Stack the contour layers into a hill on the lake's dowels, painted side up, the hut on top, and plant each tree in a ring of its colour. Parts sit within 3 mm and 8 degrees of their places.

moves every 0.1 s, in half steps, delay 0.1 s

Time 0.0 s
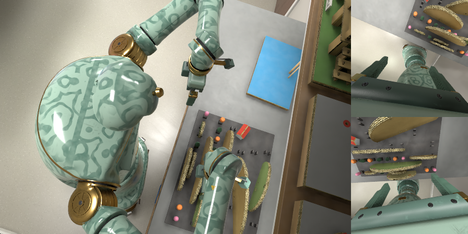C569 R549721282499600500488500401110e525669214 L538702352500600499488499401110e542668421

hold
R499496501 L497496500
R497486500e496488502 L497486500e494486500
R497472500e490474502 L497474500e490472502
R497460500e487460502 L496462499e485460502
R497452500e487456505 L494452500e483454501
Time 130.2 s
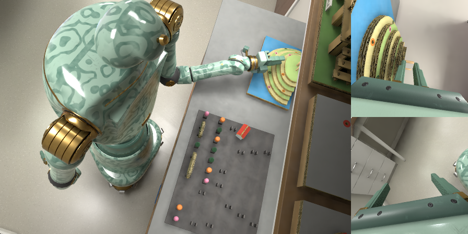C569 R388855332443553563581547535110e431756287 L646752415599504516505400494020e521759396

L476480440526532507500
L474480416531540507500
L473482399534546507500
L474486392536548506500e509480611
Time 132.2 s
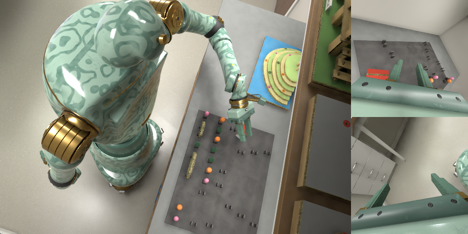C569 R388855332443553563581547535110e431756288 L593749321526560425424466446036e568728433

L427502449535548494500
L430504455535548494500
L430506460535548494500
L431506463537548493500
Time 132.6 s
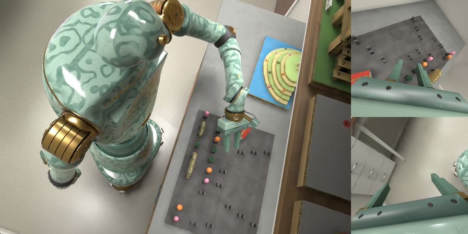C569 R388855332443553563581547535110e431756288 L577750311503579439406482472036e577724417

L431506469537544493500
L432508473539544493500
L433510476541542491500
L434512477541542488500
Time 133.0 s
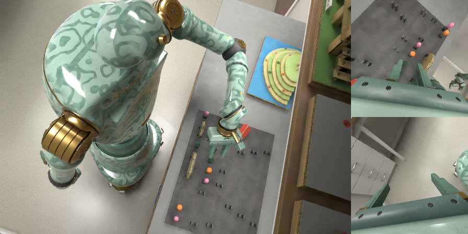C569 R388855332443553563581547535110e431756288 L563752305493593465400492500036e582716397

L436516481539540487500
L439518484539536487500e486466394
L449520488536530487500e479472407
L459518492529524489500e479478423
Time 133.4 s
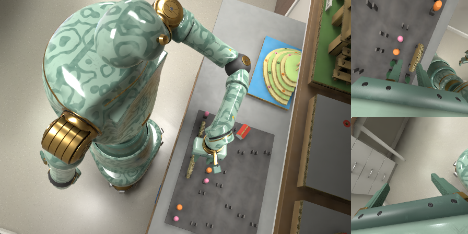C569 R388856332443553563581547535110e431756288 L551756302497600492403499523036e580709375

L472514495519516491500
L483510498511510494500
L493504499506504497500
hold
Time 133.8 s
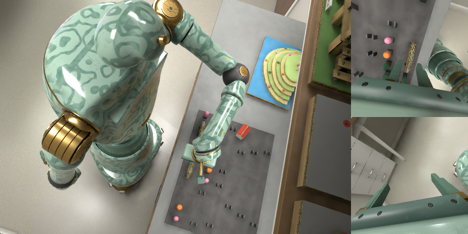C569 R388856332443553563581547535110e431756287 L548758301500600500404500530036e577707368

hold
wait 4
L500504503
L500510503500500500488
L501520501
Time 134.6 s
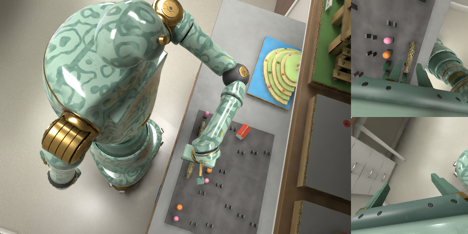C569 R388855332443553563581547535110e431756287 L548758302500600500404500529036e577707368

L500528500
L500526500
L500516500
L500506500
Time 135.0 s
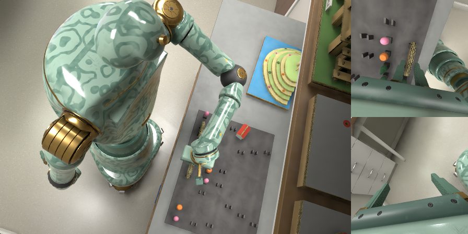C569 R388855333443553563581547535110e431756287 L548764302500600500404500529024e576711368

L499502501
hold
L500500500499500501485
hold
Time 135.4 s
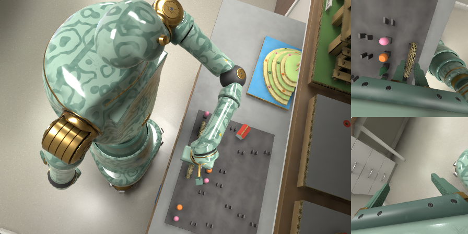C569 R388855332443553563581547535110e431756287 L548764302500600500404500529024e576711369

hold
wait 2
L499500501500500500497
L499500501500500500507
hold
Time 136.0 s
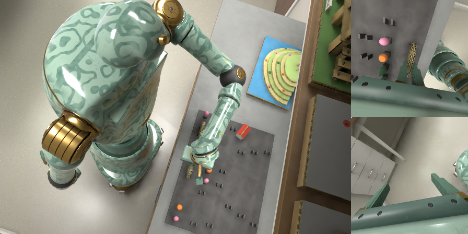C569 R388855332443553563581547535110e431756287 L548764302500600500404500529011e576711369

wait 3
L500490500
L500478500
L500456500
L500438500496500504500
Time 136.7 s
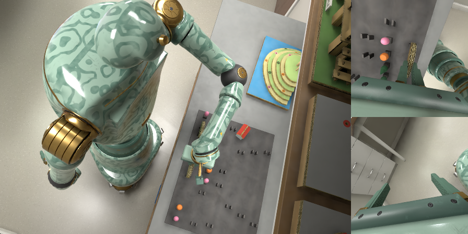C569 R388855332443553563581547535110e431756287 L548760301500600499404500529011e577708368

L507428498485496513500e519480526
L515428495474492522500
L527430495466488528500
L535434497462486530500
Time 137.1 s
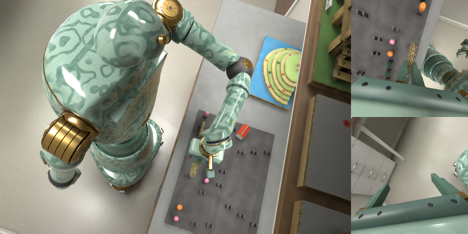C569 R388855333443553563581547535110e431756288 L552743300484597480404489524011e582706377

L544438500460482528500
L550444505459480527500
L553450511457476526500
L557454518457474523500e488552587
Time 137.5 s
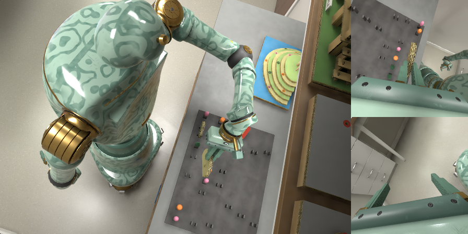C569 R388855332443553563581547535110e431756288 L561733301473584453404477516011e583713394

L560458523458472521500
L562464527460470520500
L565468536461466519500
L567474543464464518500
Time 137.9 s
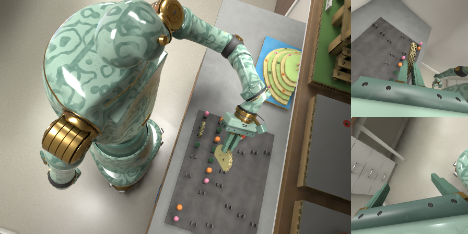C569 R388855332443553563581547535110e431756287 L575725308477560423406465501011e579722412

L567478545465464517500
L567480548467462515500e449538576
L570484557468460517500e443536573
L570488562470460518500
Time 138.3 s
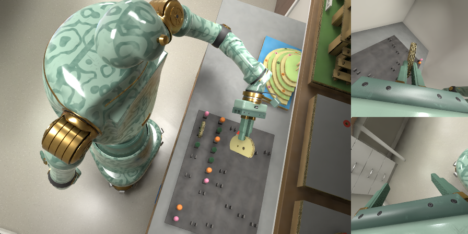C569 R388855332443553563581547535110e431756287 L588721317492541409412454487011e569729428

L569492567471458517500
L571494571472456518500
L568498577474458519500e437524551
L568504582474458519500e434526542
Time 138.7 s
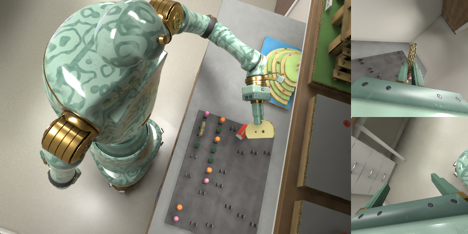C569 R388855333443553563581547535110e431756287 L604720335519521404428437472011e557734441

L567508586475458521500e432524535
L565510592475456521500
L560514597474456522500
L558518600474458522500
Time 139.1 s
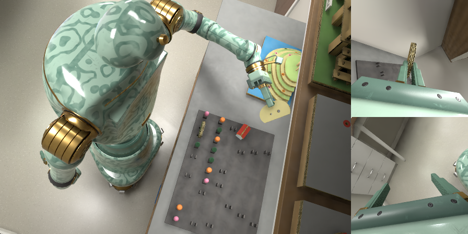C569 R388855332443553563581547535110e431756288 L616722352543511410446424465011e543738448

L554522604474458522500e432528506
L551526610474458522500e432530497
L547530614471458522500e433526493
L544532617471460522500e439522490
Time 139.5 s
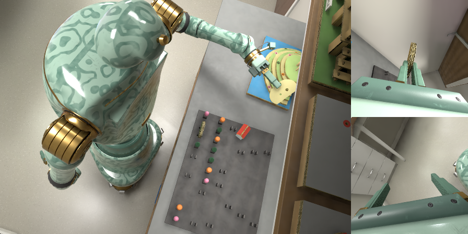C569 R388856332443553563581547535110e431756287 L627727374566504425469411468011e530742450

L540536616470462521500
L537540619468462520500
L536542617468462520500
L530542612470464518500
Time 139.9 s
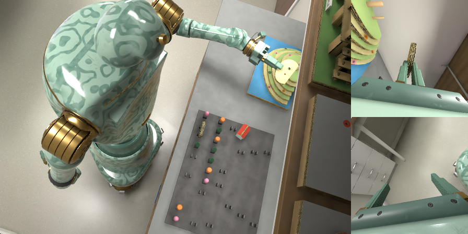C569 R388855333443553563581547535110e431756288 L635735402586500448491402485011e520745448

L524538595472470515500e478518477
L517532576476476511500
L512522549483484506500
L507514531490490505500
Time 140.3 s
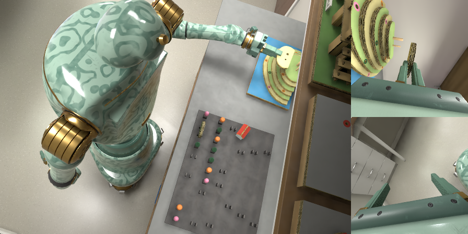C569 R388856332443553563581547535110e431756288 L638740415592500461499400498011e517748445

L502508515
L502504504499498501500
hold
hold
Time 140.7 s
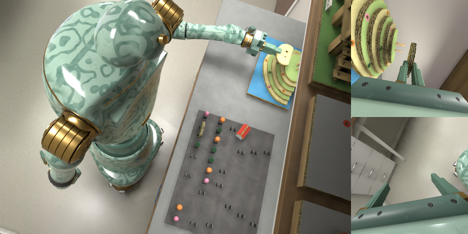C569 R388855332443553563581547535110e431756288 L639742417593500463500400499011e517748444

L499500499
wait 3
L507498498
L517498496
L532500492
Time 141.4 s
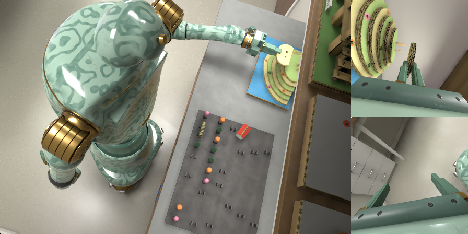C569 R388856333443553563581547535110e431756288 L640741417593500463500400499011e518748444

L545500490
L552500488501498501500
L555502488
L553506487500498503500
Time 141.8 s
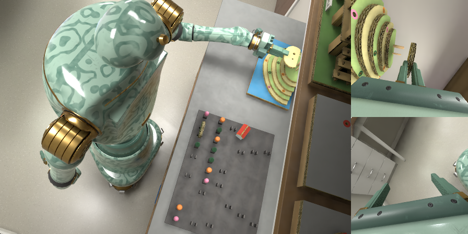C569 R388855333443553563581547535110e431756288 L651742414593501464500400499011e529748441

L549508488
L537510493e533500482
L520510496e518502487
L507506498500498500500e507502493
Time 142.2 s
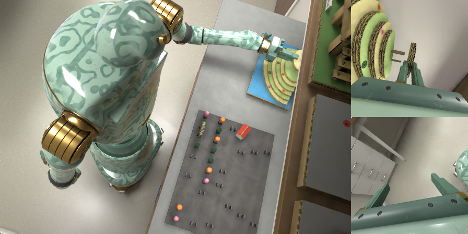C569 R388855333443553563581547535110e431756287 L659744412593502464501400499011e536748438

L501502501
hold
hold
hold
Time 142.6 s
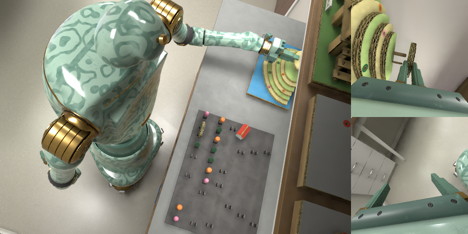C569 R388855333443553563581547535110e431756287 L659744412594502465501400499011e536748438

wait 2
L500502497
L500506497
L500510497
L499512499
L500514500
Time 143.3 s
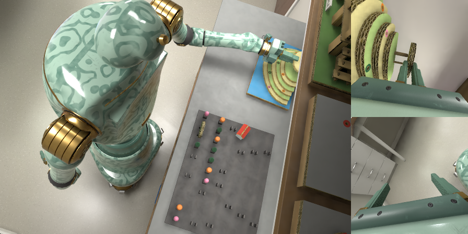C569 R388855333443553563581547535110e431756287 L659746411594502465501400499011e536748437

L500514500
L500516500
L501512501
hold
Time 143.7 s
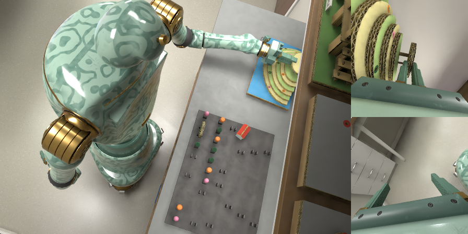C569 R388855333443553563581547535110e431756287 L659749411594502465501400499011e536749435

hold
hold
L500500500500500500510
L500500500500500500506
hold
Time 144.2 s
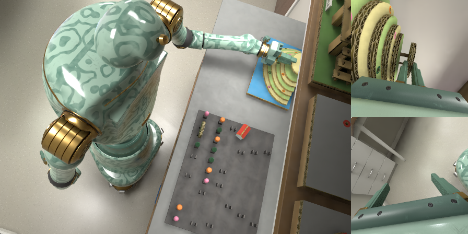C569 R388855333443553563581547535110e431756287 L659749411594502465501400499022e536749435

hold
L497494500
L492496503
L482498505
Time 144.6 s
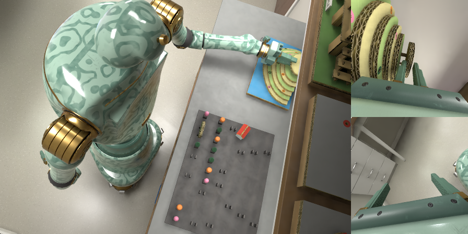C569 R388855333443553563581547535110e431756287 L659750411594502465502400499018e535749436

L472502510
L471504511
L478504509
L487502505
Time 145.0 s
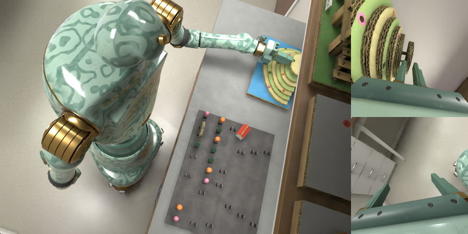C569 R388856332443553563581547535110e431756287 L654750413594502465501400499017e530750437

hold
hold
hold
L493500502503502500500
L485498502508502497500
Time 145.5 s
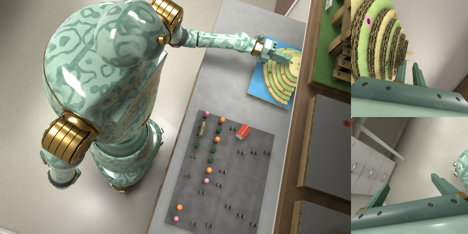C569 R388855333443553563581547535110e431756287 L652750414593502464501400498017e529750437

L479492494517504494500
L475488480525508488500
L470484462535512483500
L468480449543514480500
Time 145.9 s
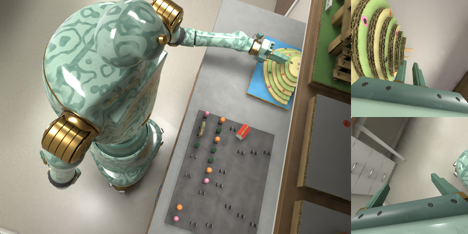C569 R388855333443553563581547535110e431756287 L648749411592501460495401485017e526751437

L468476438547516475500
L466474433548518474500
L466474431547518473500
L465476429546518471500
